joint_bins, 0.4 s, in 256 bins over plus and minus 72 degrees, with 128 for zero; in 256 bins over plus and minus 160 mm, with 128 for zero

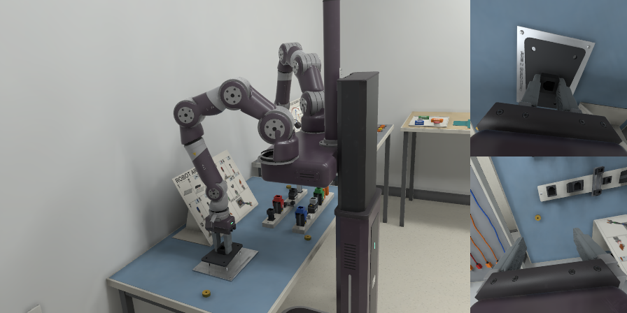R joints 45 28 34 98 0 21 -45, 315 -441 223, 0 0 -100, 0 100 0, 94. L joints 18 49 48 103 -1 -20 -107, 260 253 63, -1 -1 -100, 100 0 -1, 33. Torso joints 779. Base. Camera -429 1262 762, 50 -82 -29, -87 -49 -8

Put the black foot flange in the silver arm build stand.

128 128 128 128 128 128 128 255 128 129 128 127 129 127 127 32 128 128 128 128
